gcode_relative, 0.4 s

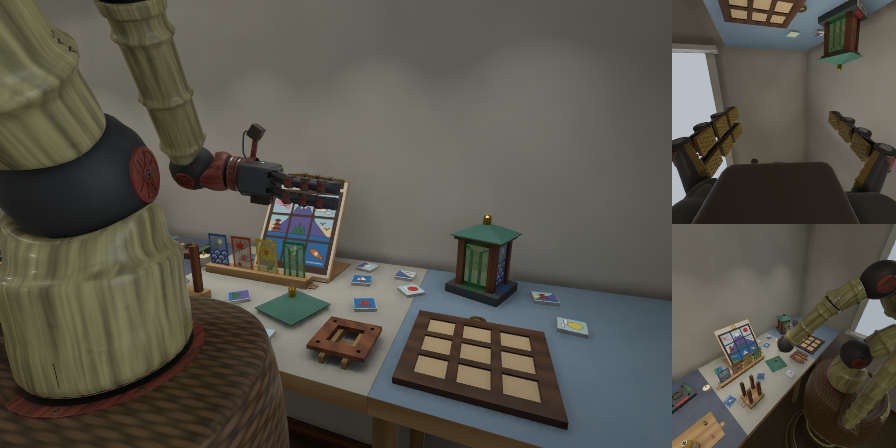R 381 -163 1120, 19 -97 -15, 98 20 1, 132. Base. Camera -219 -323 1210, 93 27 -24, 27 -96 -2

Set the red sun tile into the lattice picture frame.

G91 G1 X7.2 Y-3.5 Z-1.9 A2.2 B-1.2 C-0.3 S92.0
